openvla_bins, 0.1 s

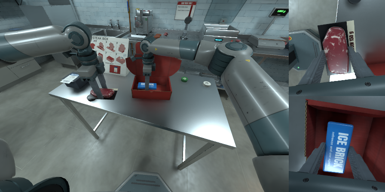R 20 -75 672, 0 71 71, 8 -70 71, 57. L -218 -19 503, 0 70 71, 5 -71 70, 56. Base. Head 4 45. Camera 487, 0 -71 -71

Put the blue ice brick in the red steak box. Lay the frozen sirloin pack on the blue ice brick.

128 133 133 128 128 128 94 128 128 128 128 128 128 92 128 128 128 128 128
